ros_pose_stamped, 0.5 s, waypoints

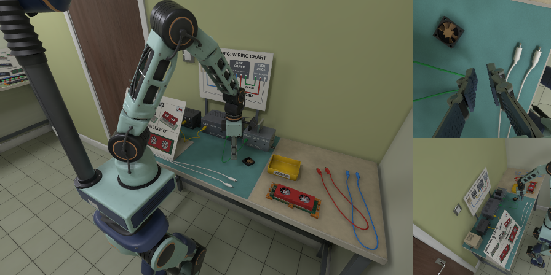R 384 -205 944, 3 -4 -100, -90 -44 -1, 20. Base. Camera -301 -499 1527, 70 45 -56, 53 -85 -2
pose: {position: {x: 0.3842, y: -0.2047, z: 0.9445}, orientation: {x: 0.849, y: -0.528, z: 0.023, w: 0.008}}
gripper: {position: 0.0199}
base: {forward: 0.0000, left: 0.0000, turn_left: 0.000}

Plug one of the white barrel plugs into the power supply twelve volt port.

pose: {position: {x: 0.3154, y: -0.2532, z: 0.9362}, orientation: {x: 0.714, y: -0.700, z: 0.004, w: 0.000}}
